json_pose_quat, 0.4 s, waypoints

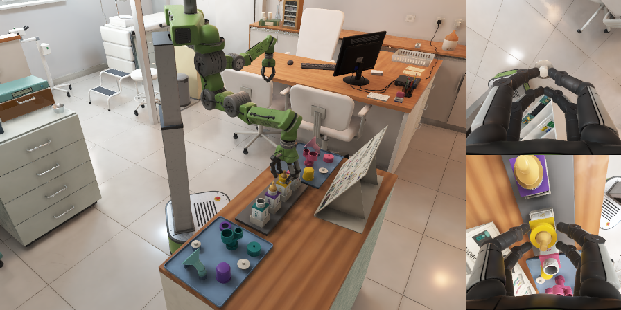R 297 -647 123, -1 0 -100, -51 86 0, 42, tips 18 -29 147, 18 29 147, -18 29 147, -18 -29 147. L 588 451 121, 0 0 -100, 97 -26 0, 10, tips 19 13 146, 18 -13 146, -18 -4 146, -18 7 146. Base. Camera -158 -1679 952, 19 82 -55, 97 -23 -1
{"right": {"position": [0.297, -0.647, 0.123], "rotation": [0.005, 0.266, -0.964, -0.001], "gripper": 0.042, "thumb": [0.018, -0.029, 0.147], "index": [0.018, 0.029, 0.147], "middle": [-0.018, 0.029, 0.147], "ring": [-0.018, -0.029, 0.147]}, "left": {"position": [0.588, 0.451, 0.121], "rotation": [0.001, -0.794, -0.608, -0.001], "gripper": 0.010, "thumb": [0.019, 0.013, 0.146], "index": [0.018, -0.013, 0.146], "middle": [-0.018, -0.004, 0.146], "ring": [-0.018, 0.007, 0.146]}, "base": [0.000, 0.000, 0.000]}

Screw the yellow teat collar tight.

{"right": {"position": [0.296, -0.647, 0.123], "rotation": [0.005, 0.262, -0.965, -0.001], "gripper": 0.024, "thumb": [0.018, -0.020, 0.147], "index": [0.018, 0.019, 0.147], "middle": [-0.018, 0.019, 0.147], "ring": [-0.018, -0.020, 0.147]}, "left": {"gripper": 0.000, "thumb": [0.019, 0.005, 0.142], "index": [0.021, 0.002, 0.140], "middle": [-0.018, 0.010, 0.139], "ring": [-0.018, -0.006, 0.140]}}
